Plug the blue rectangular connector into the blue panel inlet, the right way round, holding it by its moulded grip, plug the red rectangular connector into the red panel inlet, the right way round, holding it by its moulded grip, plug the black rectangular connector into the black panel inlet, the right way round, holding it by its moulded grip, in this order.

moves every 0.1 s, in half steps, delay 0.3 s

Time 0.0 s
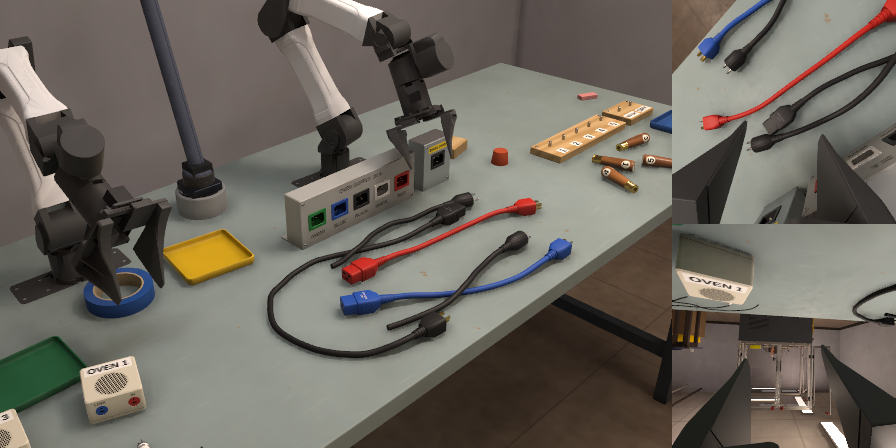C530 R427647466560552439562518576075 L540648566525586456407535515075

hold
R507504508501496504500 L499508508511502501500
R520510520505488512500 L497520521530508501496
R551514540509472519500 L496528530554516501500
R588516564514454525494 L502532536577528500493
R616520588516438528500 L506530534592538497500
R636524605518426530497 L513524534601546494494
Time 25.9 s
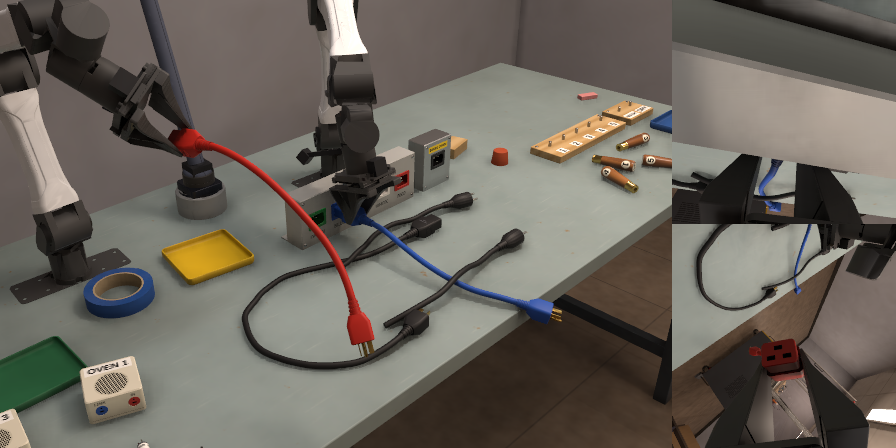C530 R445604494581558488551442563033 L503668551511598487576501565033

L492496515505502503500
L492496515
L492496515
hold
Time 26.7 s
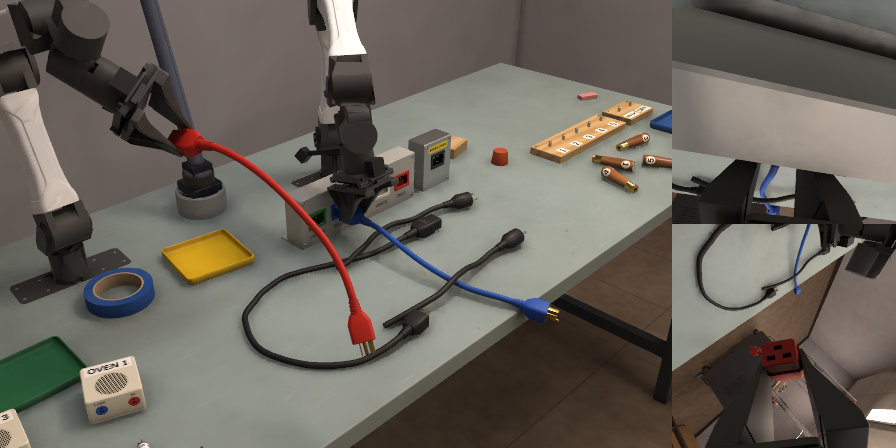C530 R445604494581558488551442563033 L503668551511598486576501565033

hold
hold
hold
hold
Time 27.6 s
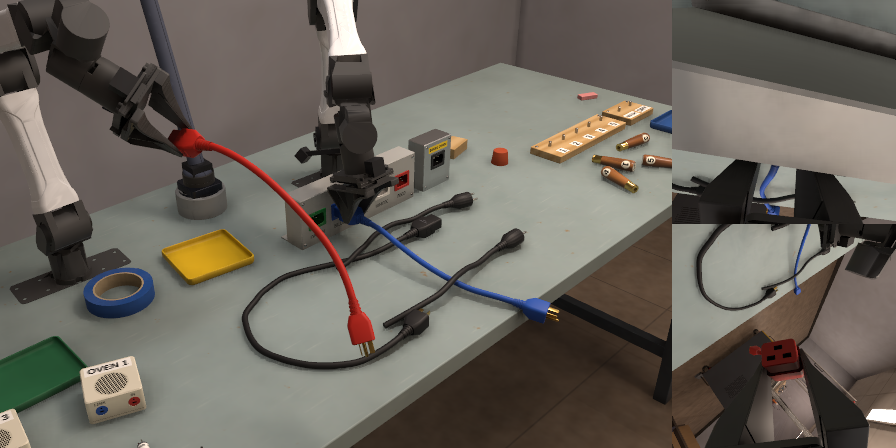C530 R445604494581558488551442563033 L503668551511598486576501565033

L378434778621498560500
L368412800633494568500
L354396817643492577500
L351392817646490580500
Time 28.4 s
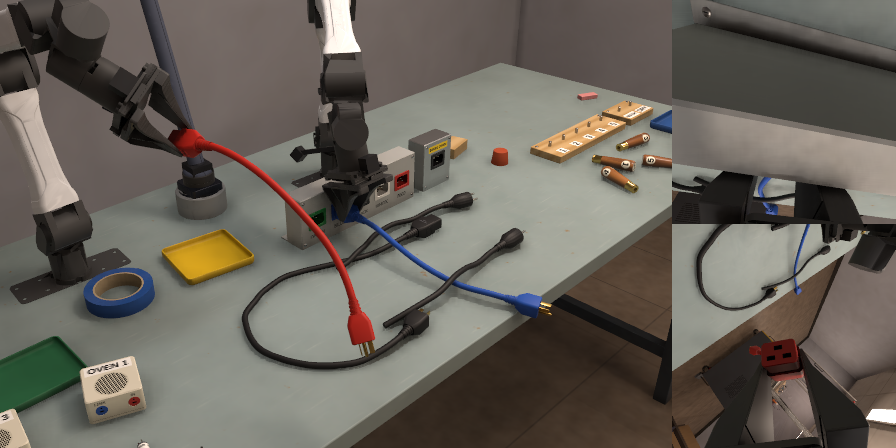C530 R445604494581558488551442563033 L500668555512599488576499565033

hold
L497504518
hold
hold
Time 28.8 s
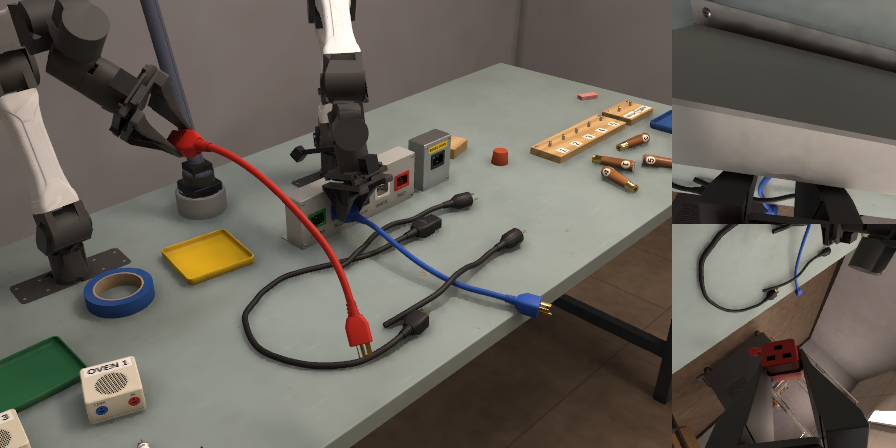C530 R444605494580559489552441562033 L501668553513598485576500565033

L511500491496500495500
L532490443475498487500
L541486419466496482500
L542486414463498479500
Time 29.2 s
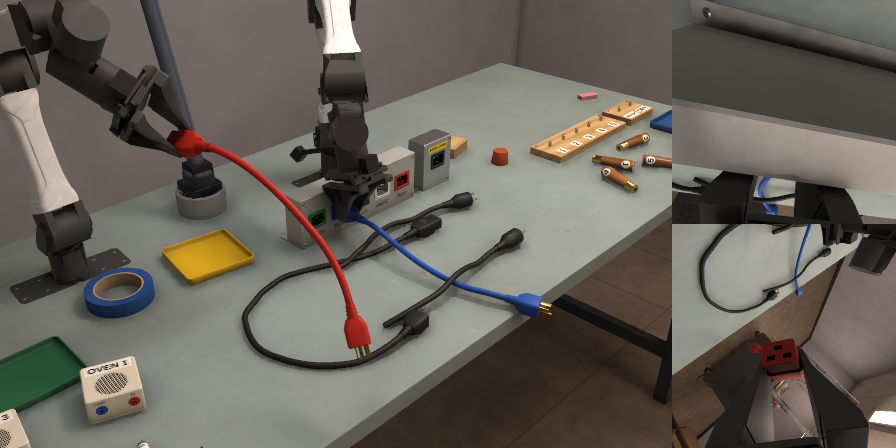C530 R444605494580559489552441562033 L501668553513598484576500565033

L527490445477500486500
L506500498500502497500
L496502520510504502500
L496504522
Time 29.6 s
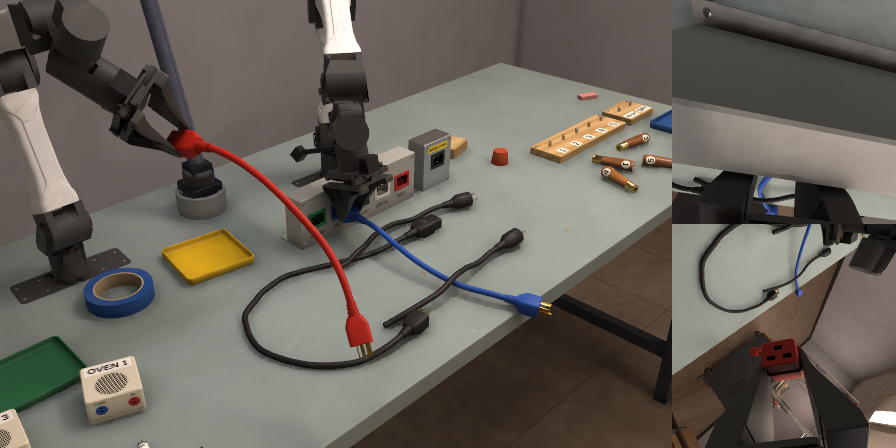C530 R444605494580559489552441562033 L502668552513598483575501566033

L496502520510504502500
L496502520
hold
hold
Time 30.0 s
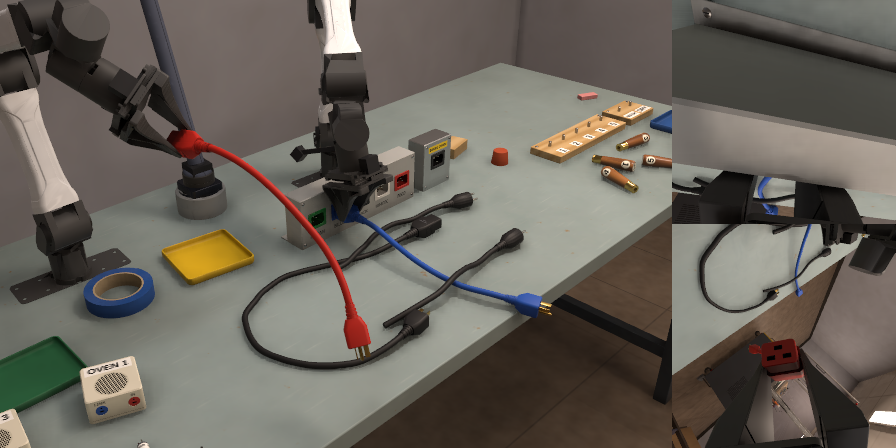C530 R444605494580559489552441562033 L502668552513598484575501566033

hold
hold
hold
hold
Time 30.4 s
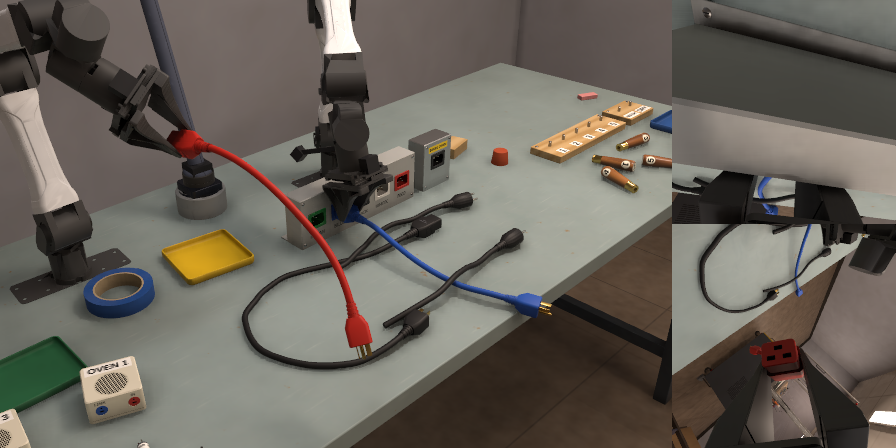C530 R444605494580559489552441562033 L501668553513598484575501566033

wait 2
R530482504509502486500 L499502517508502501500
R557470514522502476500 L499504517508502501515
R593458533538502462500 L499502520510502502500
R622442555552498450500 L498498525511502501500
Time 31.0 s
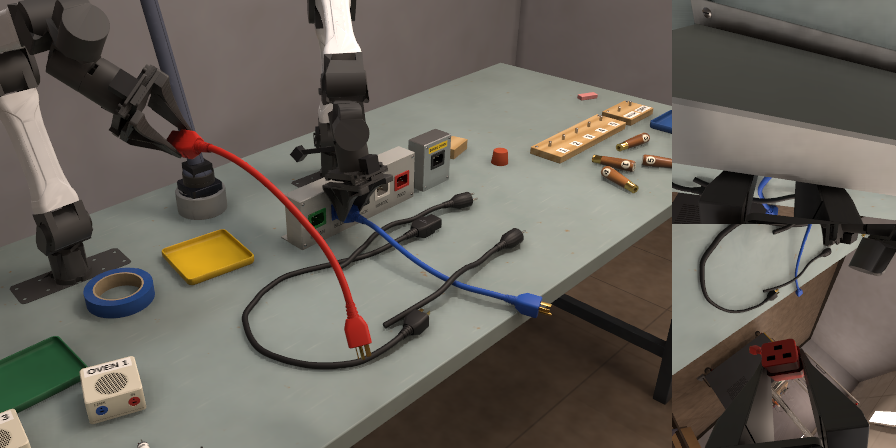C530 R444605494580559489552441562033 L501668553513598484575501566033

R642430572562494441500 L500486524513504502500
R651418583568492435500 L503472524514504504500
R650412590571490433500 L506448519515504505500
R642410594571490433500 L505426509512502508500
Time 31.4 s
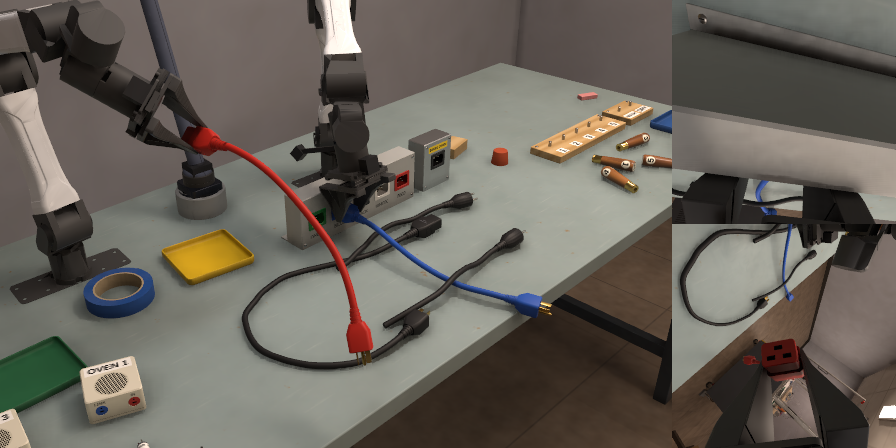C530 R454604501585553499546427550033 L501668554513598487576499565048

R630418589568492435500 L505404490502496511500
R618432581564494442500 L502390472487488519500
R592456563550496457500 L496392453467476529500
R568476544535496473500 L490400443445466540500
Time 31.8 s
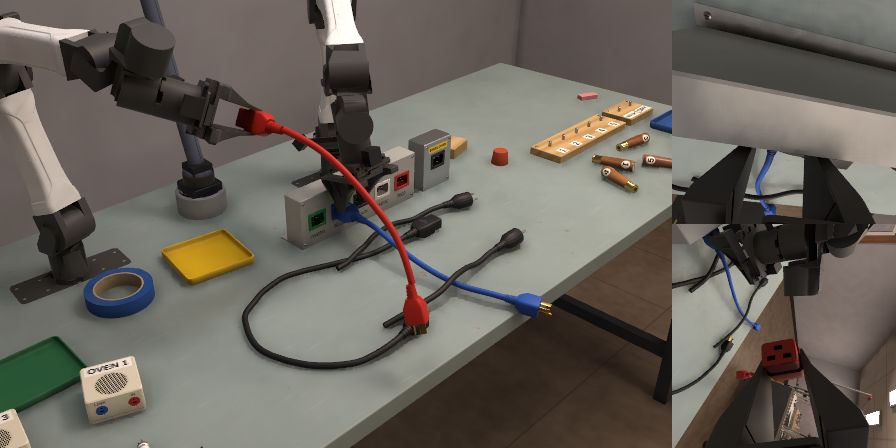C530 R474602515593532518529406521033 L503660553511599488576499565048

R542478524 L484406445431458552500
L481408445422456560500
L481408448416458565500
R506474498 L482402452413464568500
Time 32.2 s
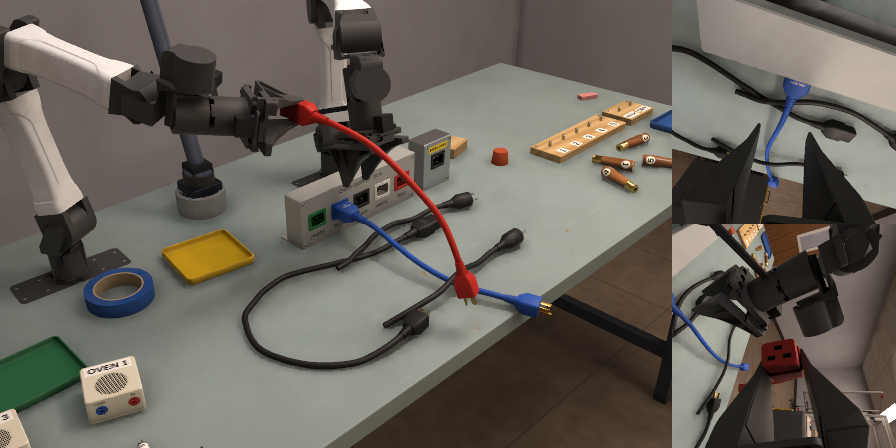C530 R486602526595516528518402496033 L505644547504596473567518572048

L482392458410472567500
L483380462406482568503
L484366469403492565500
L483356478401504562500
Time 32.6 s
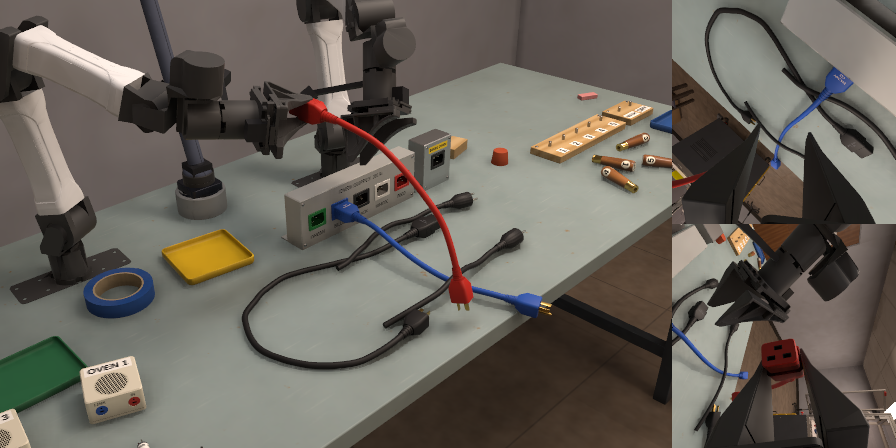C530 R488601527595513528516401493033 L504634544491579440540558571048

L483354486403516555500
L481358490407526549500
L480374486418530540500
L479392479433530529500
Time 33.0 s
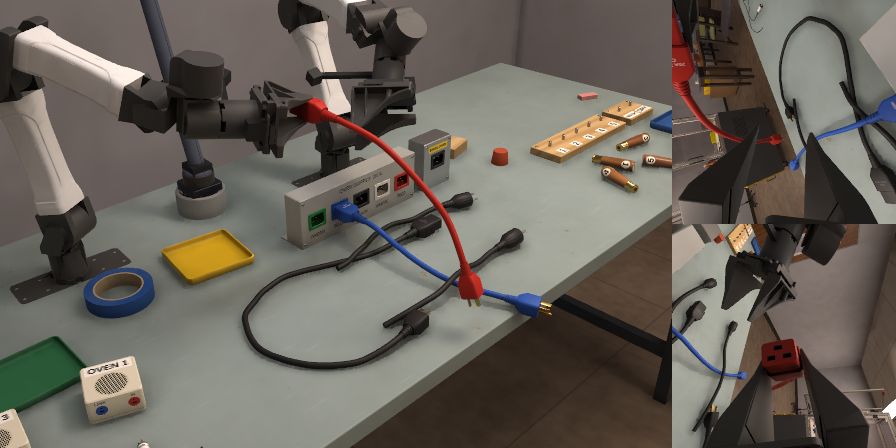C530 R488601527595513528515401493033 L504622541480545413512589543051

L472420461452520518500
L467444447468510509500
L463466448480506501500
L472484455490502498500
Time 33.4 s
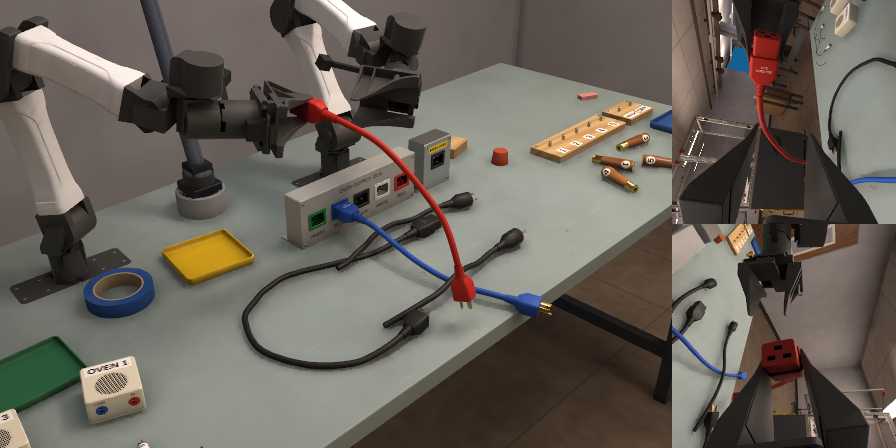C530 R488601527595513528515401493033 L503610538466509406493599512051

L484488469
hold
L501494492
hold
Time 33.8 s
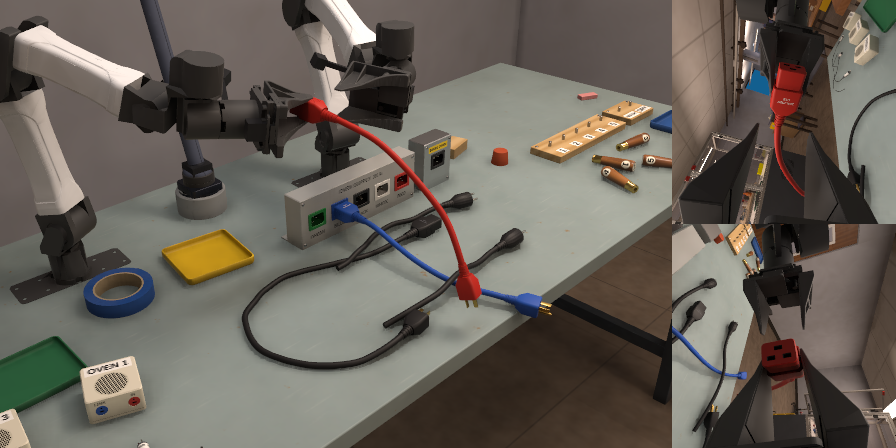C530 R488601527595513528515401493033 L496606531460500409491600504051

hold
hold
hold
L501492489494496500500
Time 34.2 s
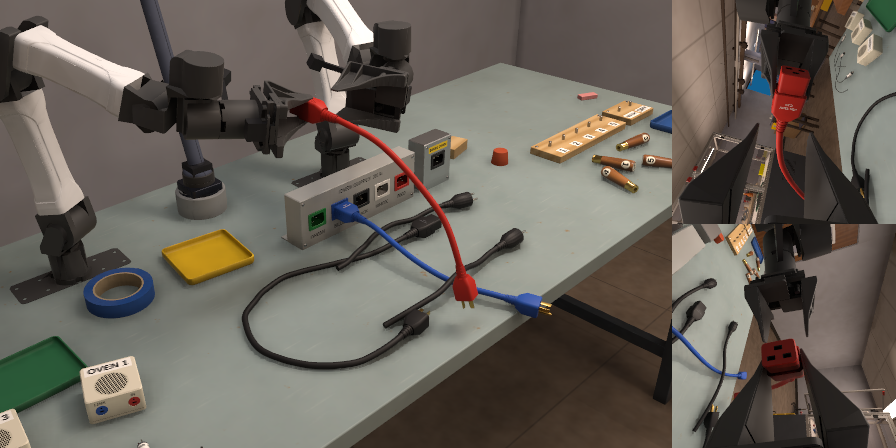C530 R488601527595513528515401493033 L496606530460500408491600504051

L497488479493494504500
L488488465491494505500
L482488458490494506500
L479492457
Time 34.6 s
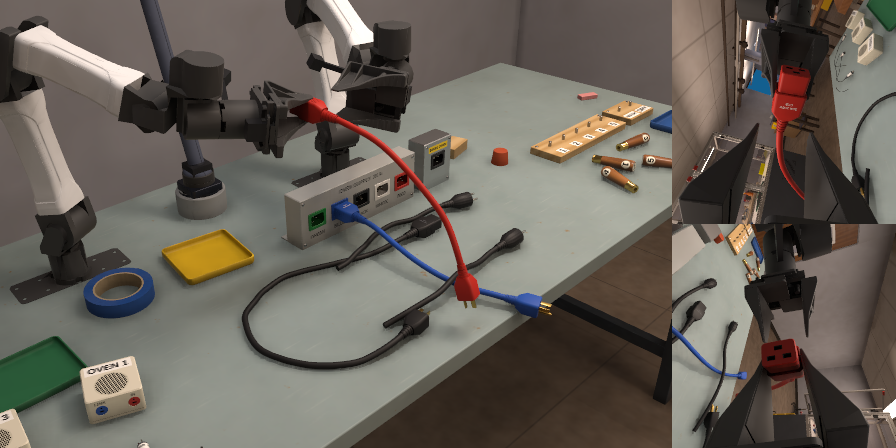C530 R488601527595513528515401493033 L496606530460500408491600504051

L480492462494496502500
L482488470494496500500
L487488476496498498500
L491490484
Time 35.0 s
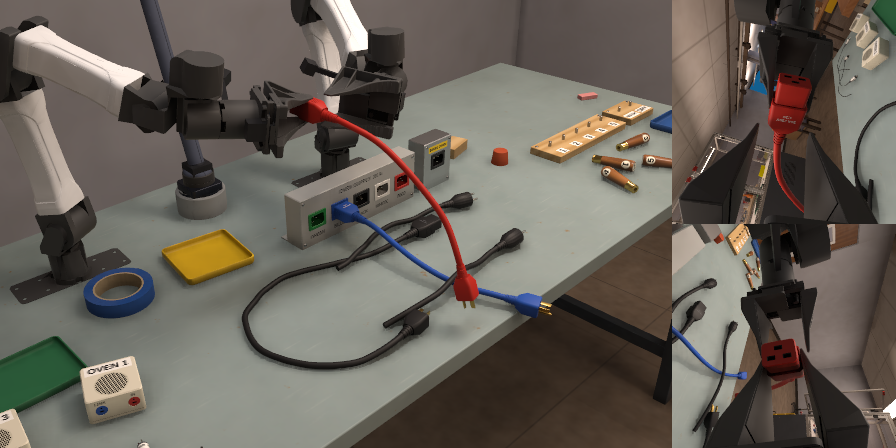C530 R488601527595513528515401493033 L492606524460498408488599502051

hold
hold
hold
L502498493
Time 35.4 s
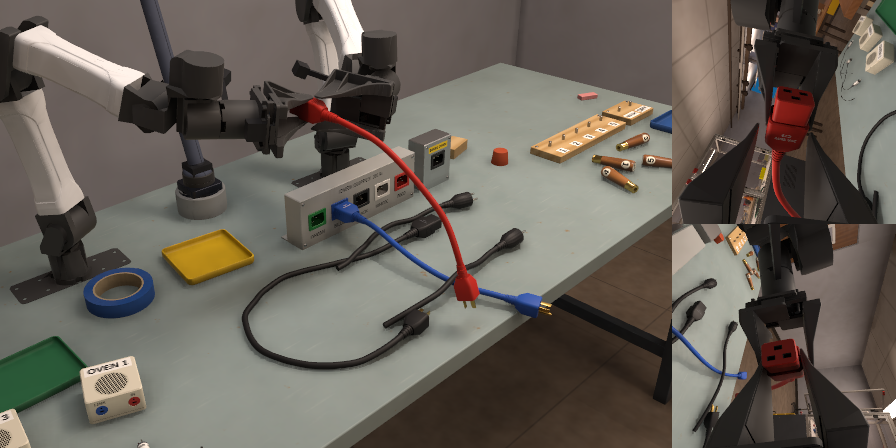C530 R488601527595513528515401493033 L489605521460497408489599501051

L501498492
L501498492497500500500
hold
hold
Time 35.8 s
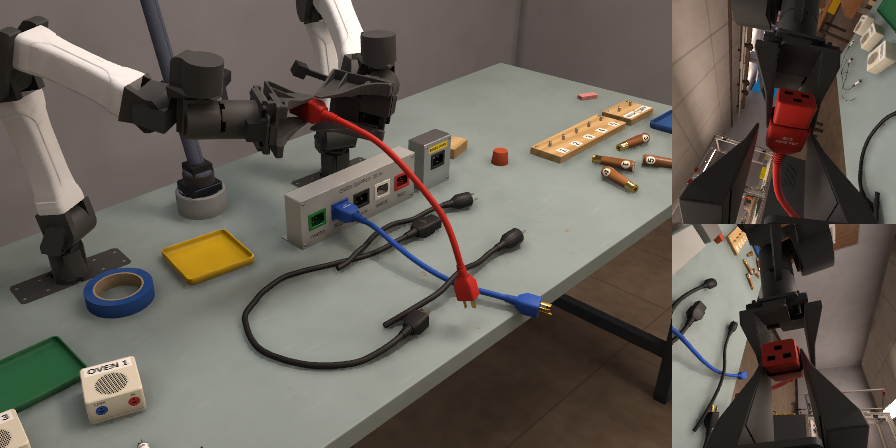C530 R488601527595513528515401493033 L489605521460497408488599502051

hold
hold
L500492500496500498460
L502492499497500500460
L502492499497498500460
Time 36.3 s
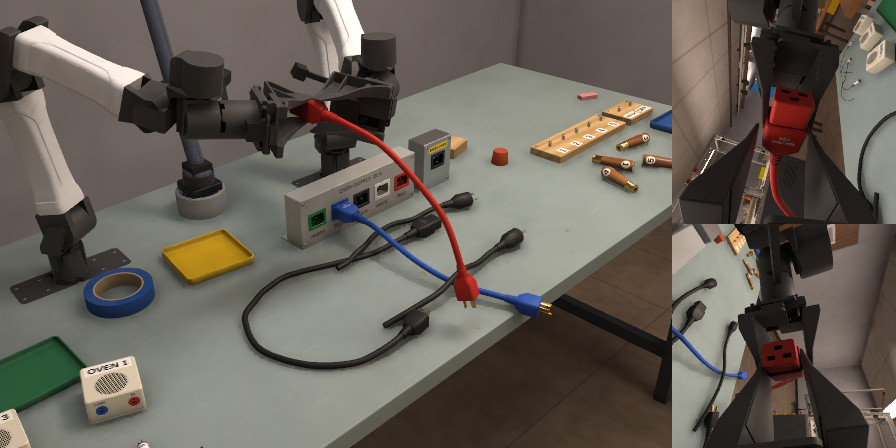C530 R488601527595513528515401493033 L489606520460497408488599502051

L500494500499500498490
L500494500499500498490
L500494500499500498490
L500496500
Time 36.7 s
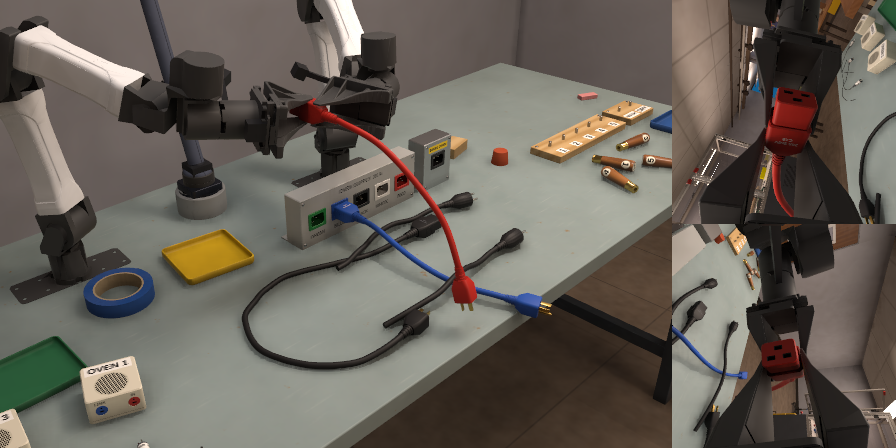C530 R488601527595513528515401493033 L489605520460496408489599501033

hold
hold
hold
hold
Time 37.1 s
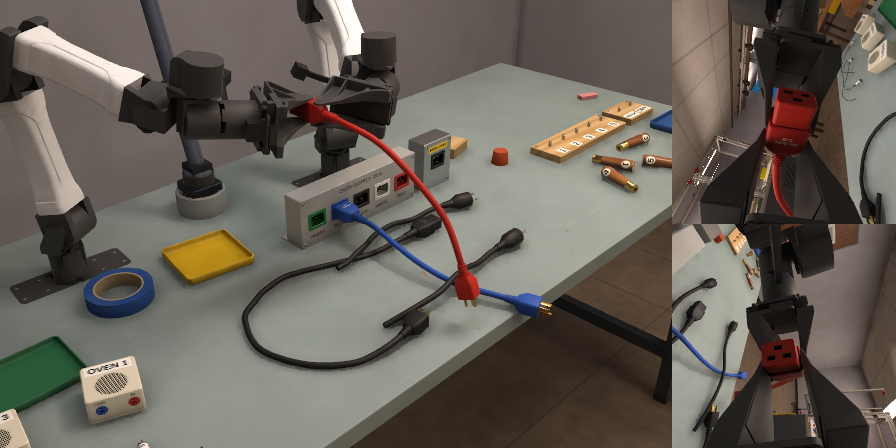C530 R488601527595513528515401493033 L489605520460496408489599501033

hold
hold
hold
hold
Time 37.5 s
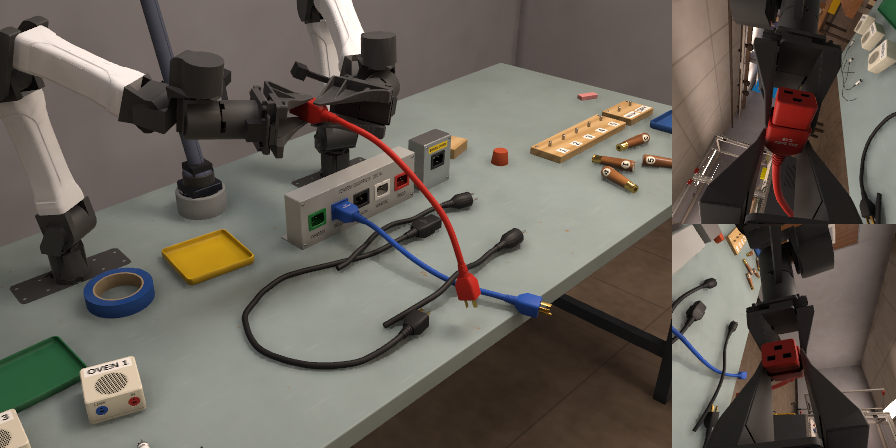C530 R488601527595513528515401493033 L489605520460496408489599501033

hold
hold
hold
hold
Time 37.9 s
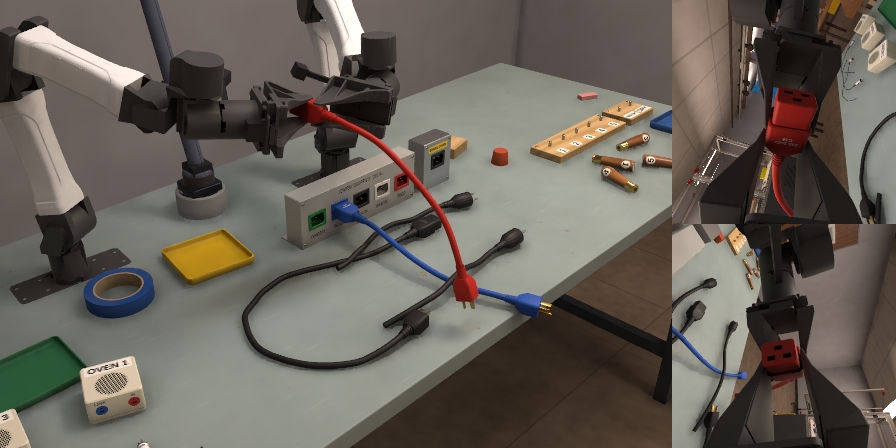C530 R488601527595513528515401493033 L489605520460496408489599501033

hold
R505486496498502491500 L500496497
R505490496499502496519 L500496497497498500500
R502492499499500496500 L500496494
R494494500499496498500
R479502497500494503500
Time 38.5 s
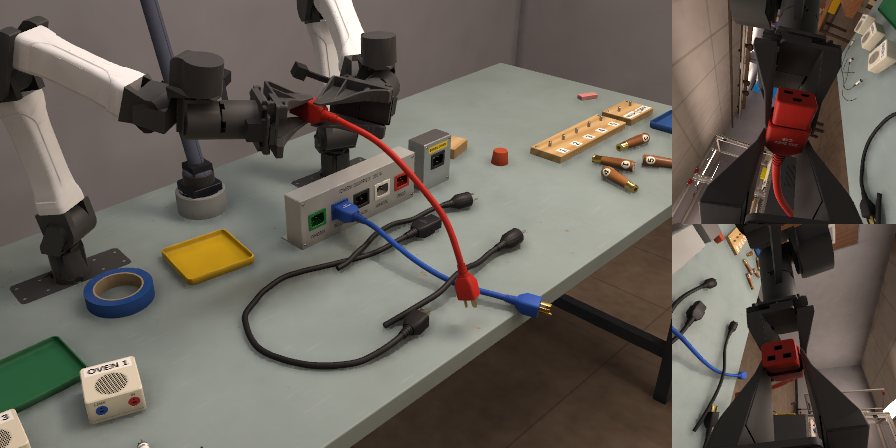C530 R488601527595513528515401493033 L489605520460496408489599501033

R461510492495492507500 L502496499499498498500
R438522474489494512500 L498510507506502498500
R424538458482498519500 L499526517516508494500
R415558436463508527500 L510544542529514485500
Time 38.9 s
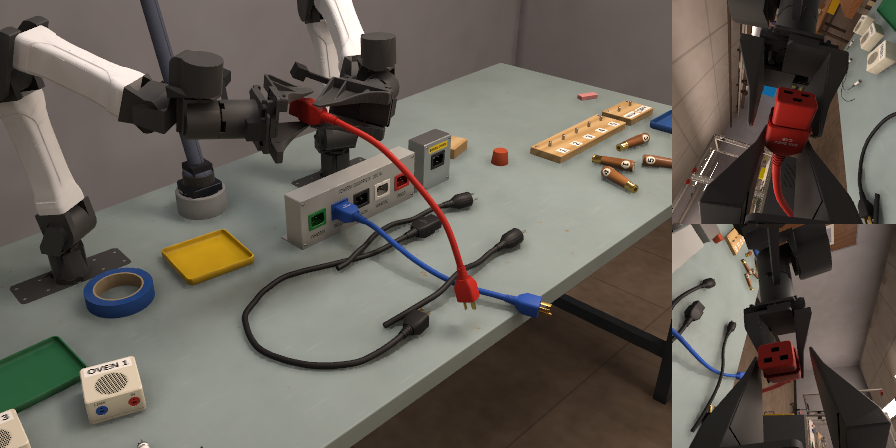C530 R487600526595512528514401493052 L489606520460497408488599502033

R413578422444516536500 L525554568543518476500
R411590413424520547500 L550548597552520465500
R411598410411518556500 L569540620558520460500
R410600411405512564500 L589534630563518453500
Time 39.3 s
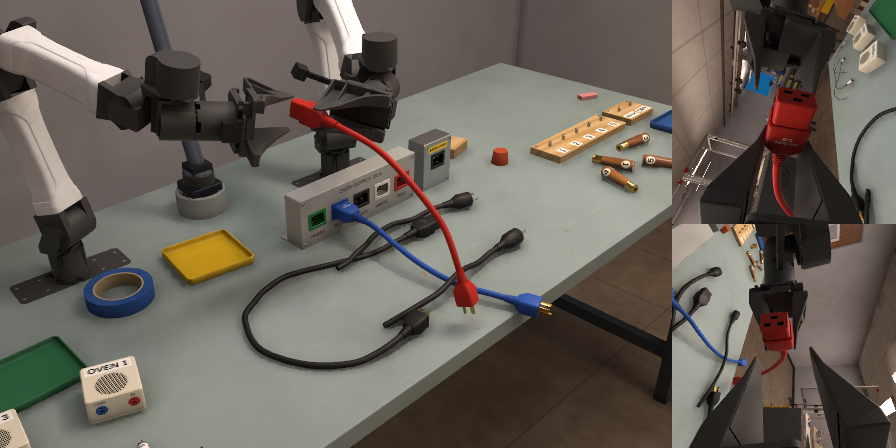C530 R478602518595519523519402502052 L491608522459504409490599509033

R407602411404506573500 L597532636566516448500
R403596415407498578500 L594536633568516444500
R403586415410490583500 L591540630569518440500
R401578416416484586500 L589548621571516436500
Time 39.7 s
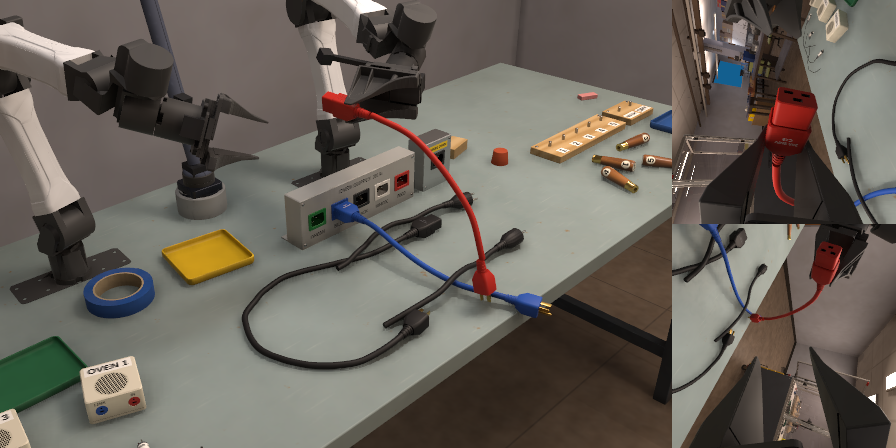C530 R468610505591541502537414536052 L507607532464531412511595529033

R404568419420478588500 L591556614573516434500
R410560424429474586500 L593558607573514431500
R420550432438472581500 L601558601572514430500
R440540446453476565500 L603554591569512430500
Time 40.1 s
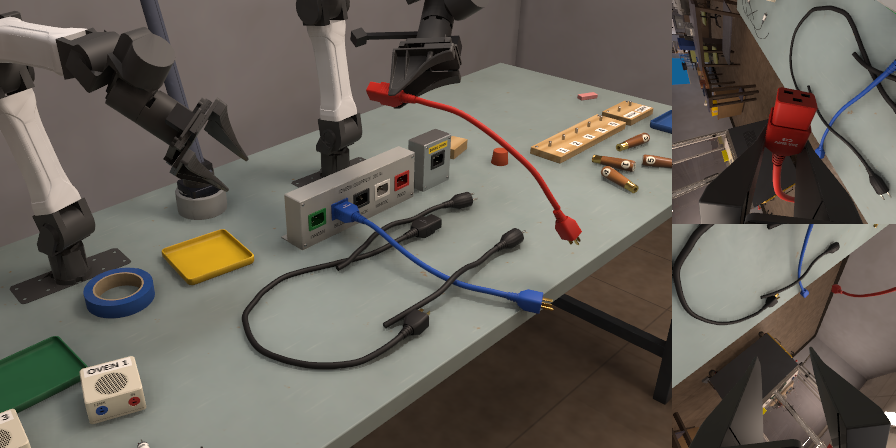C530 R458620492572566479559457568052 L526609547479566428540573555033

R460528463 L606554580563512432500
R475516477482490529500 L603568561553510436500
R484508488490494516500 L598586542544510444500
L583612526536510453500
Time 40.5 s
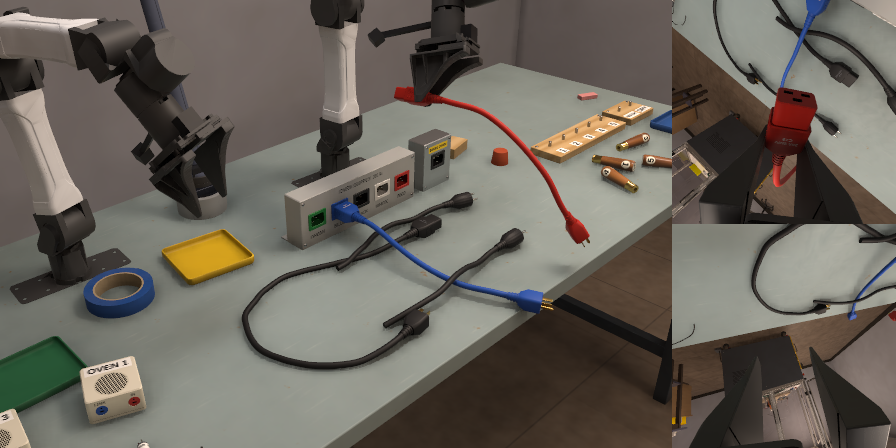C530 R451625484554578468559491580052 L537616557497586449558543569033

L571628512527512461500
L557640498518512469500
L542644487509514477500
L523638480500516482500
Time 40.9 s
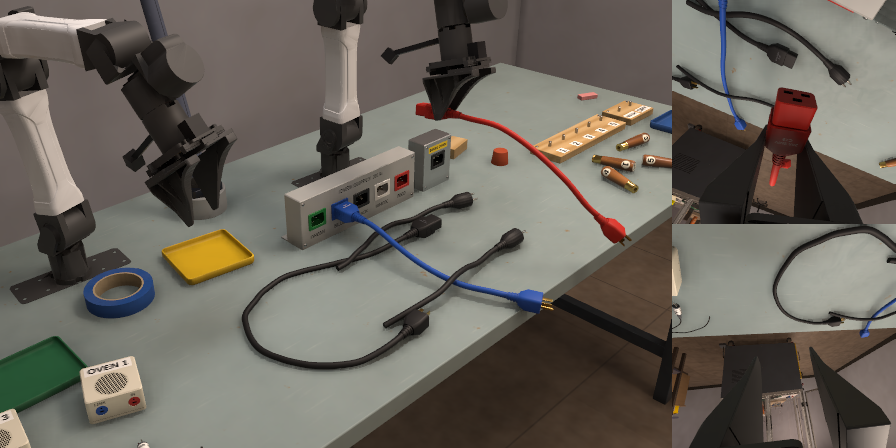C530 R449626482549580466557500582052 L546630565512595472567513573033

L503628476492518488500
L488608484492516491500
L479584491492514494500
L476556497493512495500
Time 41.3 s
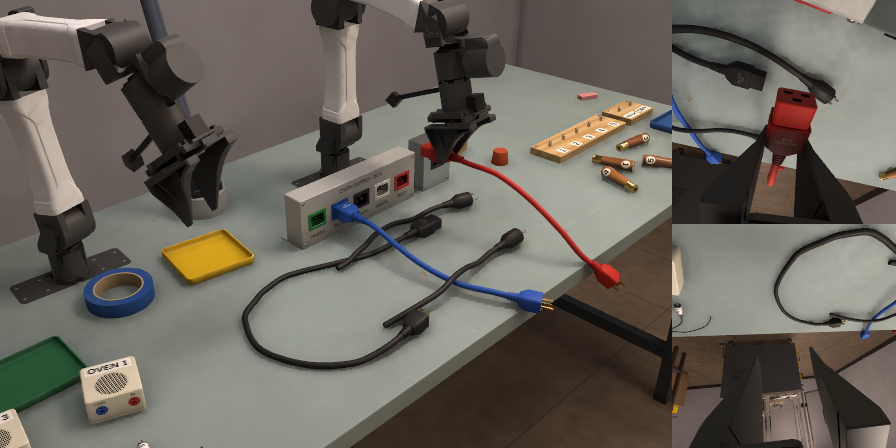C530 R449626482549580466557501582052 L546656567513597482573503569033

L480534501496508498500
L487516501
hold
hold
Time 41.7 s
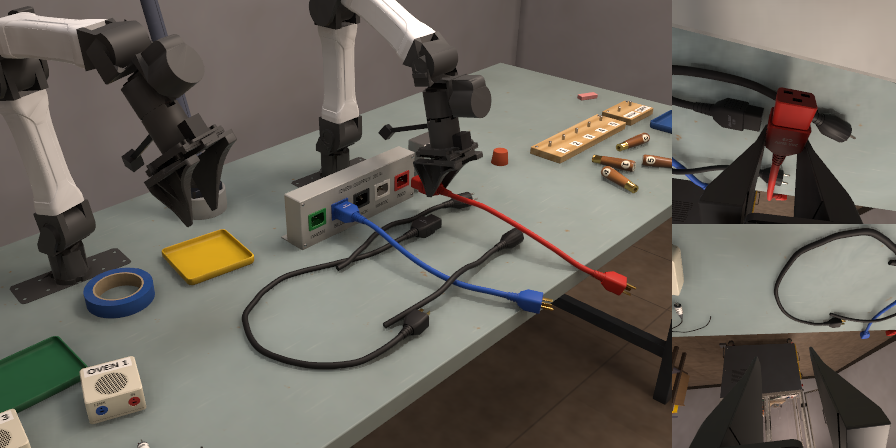C530 R449626482549580466557501582052 L541667569512597481576503565033

hold
L491500508500502503500
L483502523505500506500
L478504530507500508500
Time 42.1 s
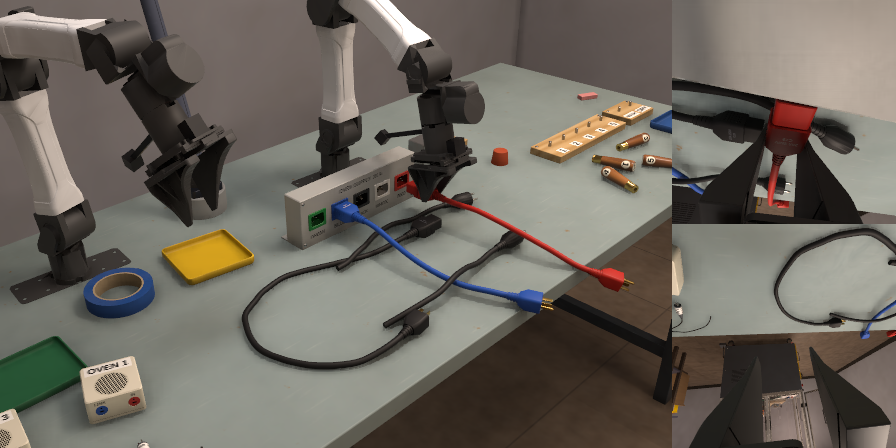C530 R449626482549580466557501582052 L541668569512597481577503564033

L474504531
L477502528
L480500523502502506500
hold
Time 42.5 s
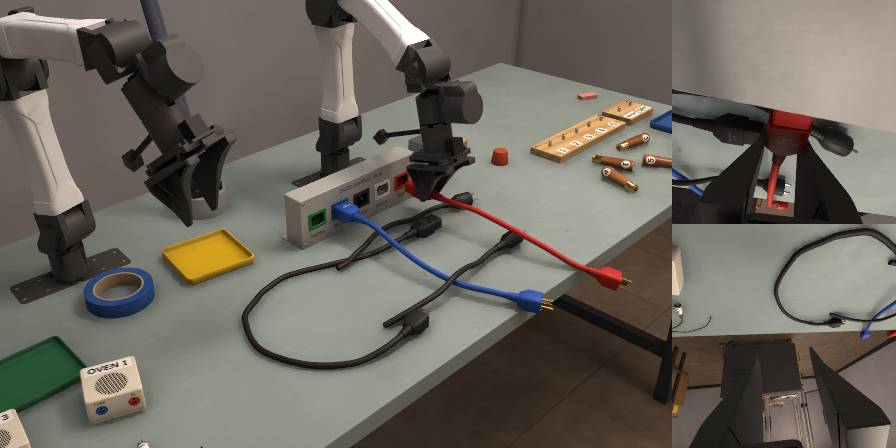C530 R449626482549580466557501582052 L539669572511598483576503565033

L488500510502502506500
hold
hold
hold
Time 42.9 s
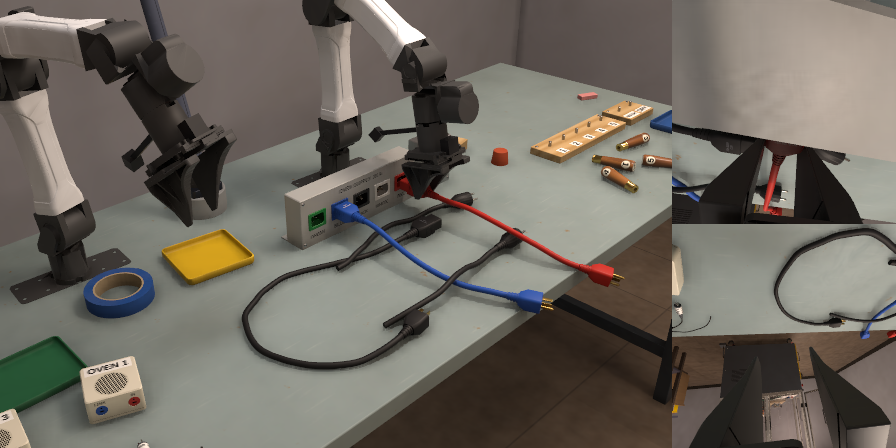C530 R449626482549580466557501582052 L537669574510598484576503565033

hold
L496498501
L494496502498502501500
L489496509
L482494516501502502500
L471494528505500506500
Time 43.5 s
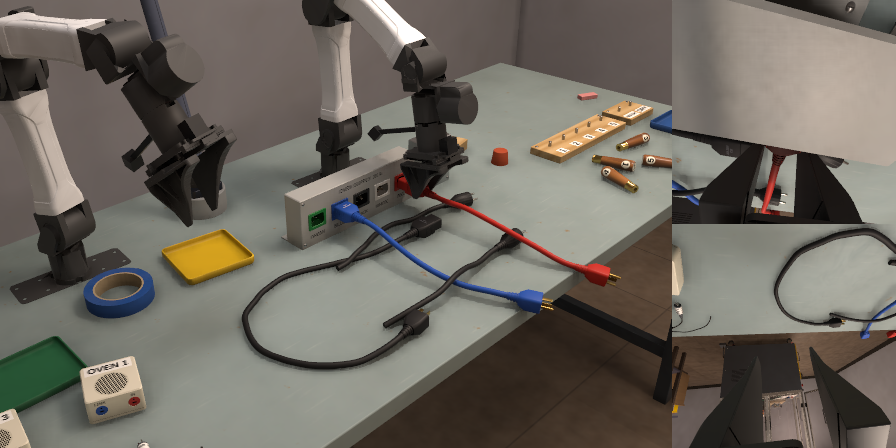C530 R449626482549580466557501582052 L537669574509598484576503565033

L460494540512500514500
L444494554518498521500
L429494564525498529500
L423498580534500534500
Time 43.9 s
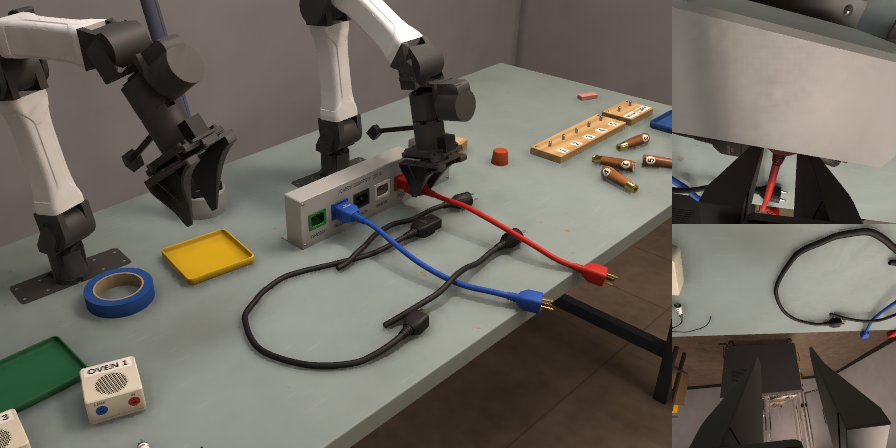C530 R449626482549580466557501582052 L536668575511598483576503565033

L420500594543502537500
L412498597543502540500
L413494592538500538500
L448494550521500521500
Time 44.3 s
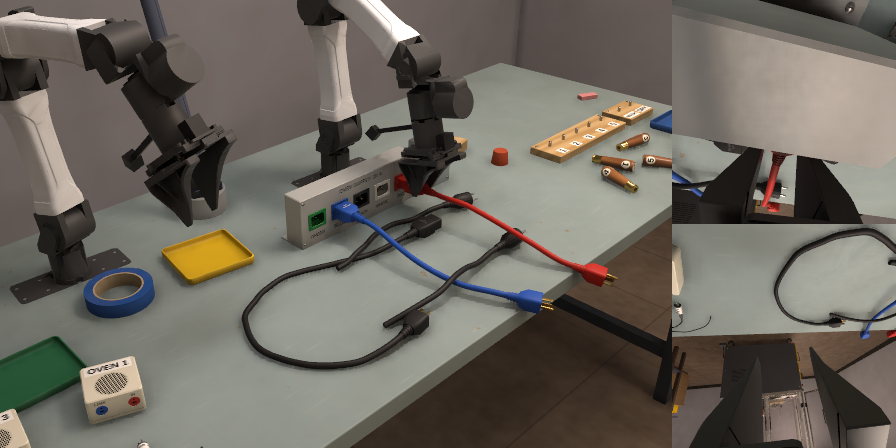C530 R449626482549580466557501582052 L536668575511598482576503565033

L477498520508500509500
L484500512505500509500
L485500513507500508500
hold
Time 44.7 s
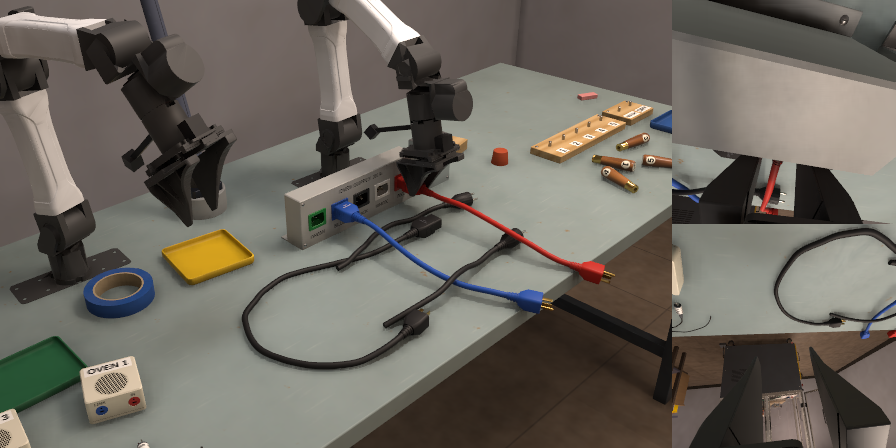C530 R449626482549580466557501582052 L535669576510598484576503565033

hold
L460500540515502514500
L434500568527502522500
L399494606543502537500
L362484649560502554500
L330468682577500571500
L331462681579500572500
L334460678
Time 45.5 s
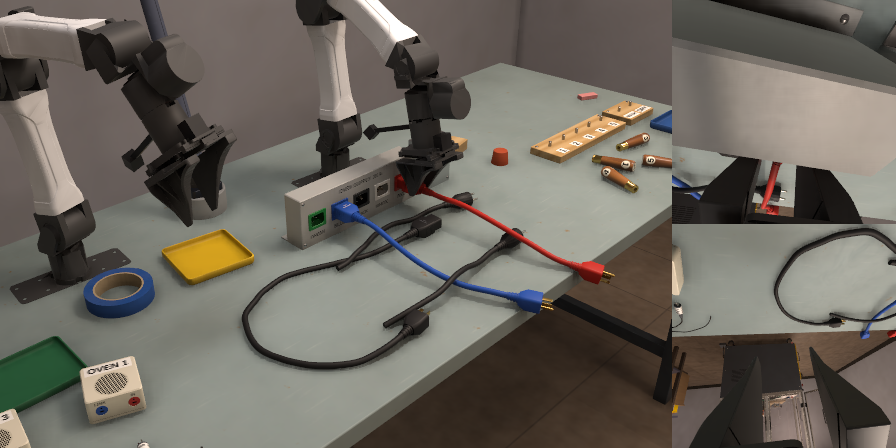C530 R449626482549580466557501582052 L534668577511598483577502564033

hold
hold
hold
R500500500500500500500 L500500500500500500500
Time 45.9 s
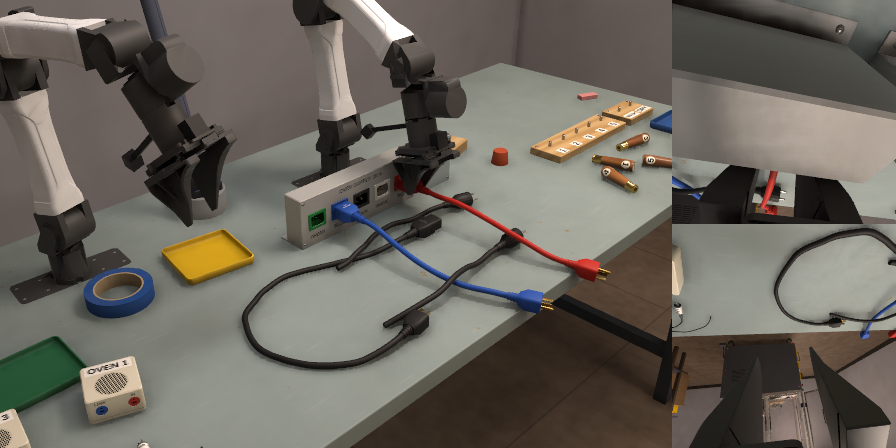C530 R449626482549580466557501582052 L532669579510598485577502564033

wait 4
L440502565528500526500
L391494621553500549500
L346476671576500569500
L339470677579502572500
L337468676579502572500
hold
hold
L345464669
hold
L500500500500500500500
hold
hold
hold
R500500500
L468502536516500515500
L420498588540500537500
L368482644565500560500
L337464676581500572500
L334460681583500574500
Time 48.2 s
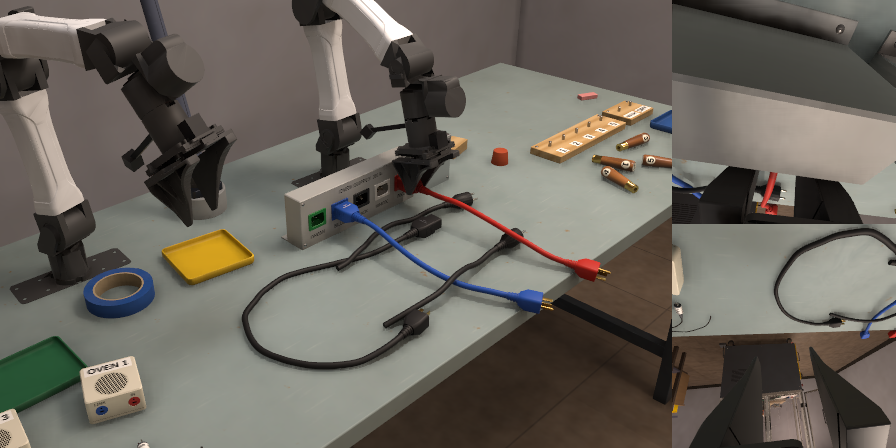C530 R449626482549580466557500582052 L534668578512598482576502565033

hold
L339458677
hold
L500500500500500500500
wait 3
R500500500
hold
hold
L487502509504502507523
L480502507501504513500
L473500505494508524500
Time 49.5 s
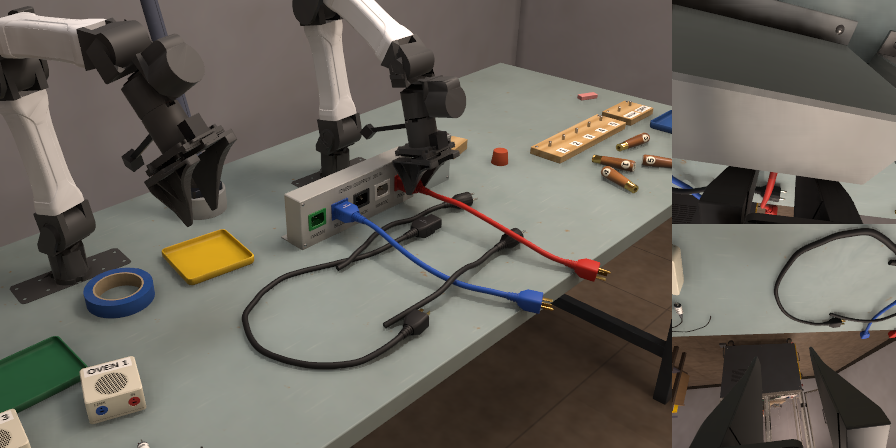C530 R449626482549580466557500582052 L534668578513598482577502564033

L470496496480510535500
L470492487467512547500
L473486481455510555500
L475482477448508559500
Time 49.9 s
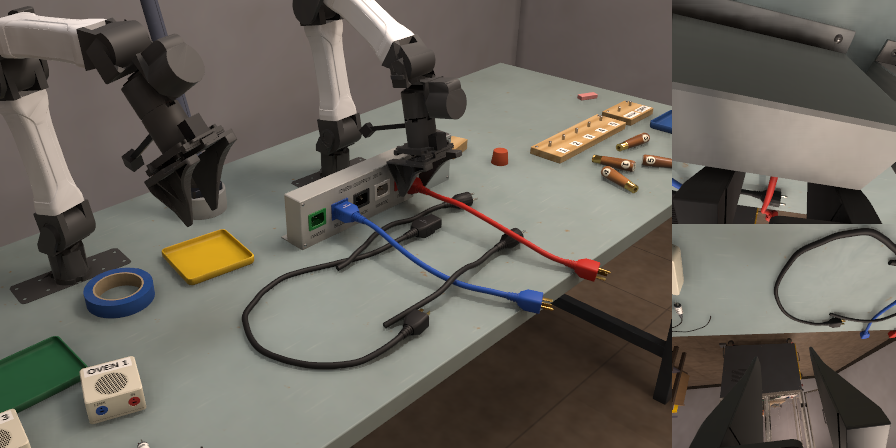C530 R449626482549580466557500582052 L532669579504598480576510564056

L480482480446506557500
L486482483448502553500
L490484488457500542500
L495488491468500530460
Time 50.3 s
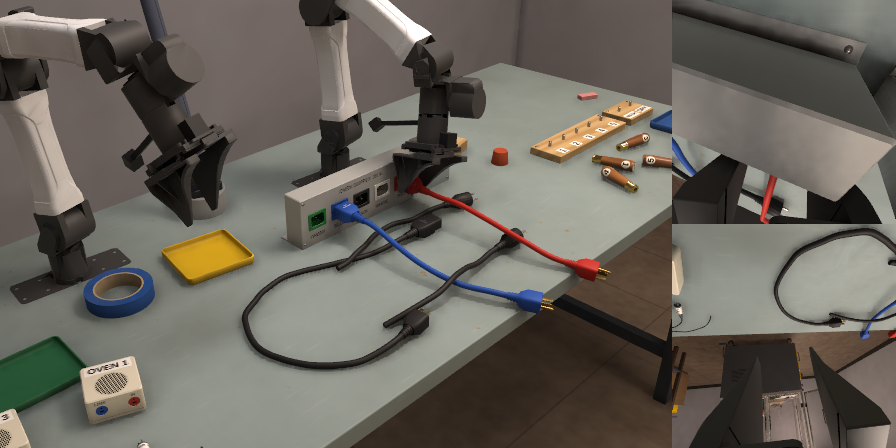C530 R449626482549580466557500582052 L532668578484591463570537561056

L496492493480500520460
L498496494489502509460
L497498497495502504490
L497498497496502501490
